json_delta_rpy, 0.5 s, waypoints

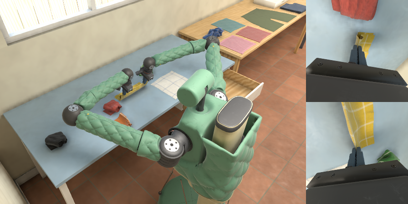R 688 -276 869, 29 -4 -96, 95 -12 29, 2. L 715 -75 871, 28 -5 -96, 95 -13 29, 2. Base. Camera -353 895 2031, 48 -58 -66, -78 -63 -1

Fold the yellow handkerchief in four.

{"right": {"position": {"x": -36.9, "y": 3.9, "z": -25.1}, "rotation": {"roll": -1.1, "pitch": -9.2, "yaw": 0.1}, "grip": 0.00}, "left": {"position": {"x": -37.0, "y": 4.4, "z": -24.0}, "rotation": {"roll": -0.8, "pitch": -9.3, "yaw": 0.0}, "grip": 0.00}, "base": {"forward": 0.0, "left": 0.1, "turn_left": 0.0}}
